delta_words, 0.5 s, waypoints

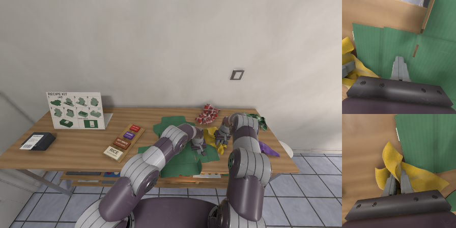R 344 781 508, -3 100 -1, -100 -3 1, 15. L 193 787 444, 20 98 2, -98 20 -8, 0. Base. Camera 1652, 0 69 72, 100 0 0

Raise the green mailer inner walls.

R right 0 tipaway 0 close 7 L left 1 down 7 near 1 tipaway 0 B500500500
